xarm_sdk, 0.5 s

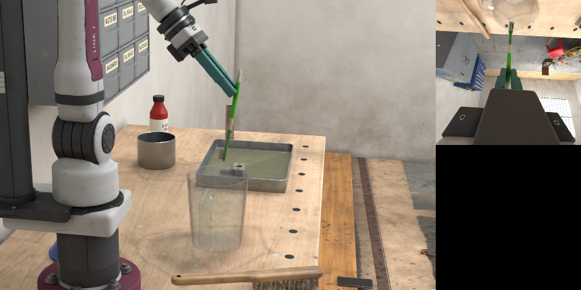R 257 -195 319, -4 -67 -74, 100 -6 0, 10. Camera -1029 -373 616, 94 15 -30, 16 -99 2
arm.set_servo_cartesian([257.2, -194.6, 318.6, 179.8, 41.9, 86.7])
arm.set_gripper_position(110)

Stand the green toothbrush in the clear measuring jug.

arm.set_servo_cartesian([257.7, -192.7, 298.7, 179.8, 42.5, 86.6])
arm.set_gripper_position(5)
